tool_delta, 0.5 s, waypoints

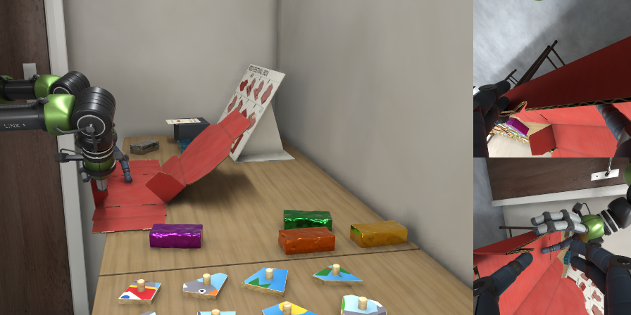R -308 299 1053, -24 36 90, -12 -93 35, 48, tips 0 -34 145, 12 31 146, -12 31 146. L -317 357 1145, 25 84 -48, 54 29 79, 112, tips 0 66 144, 12 -62 146, -12 -64 146. Base. Camera 394, 0 26 97, 100 0 0

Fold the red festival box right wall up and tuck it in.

R505580453555473465549t500476500i500524500m500524500 L509499508505502495484t500491504i500499501m500508502 B500500500
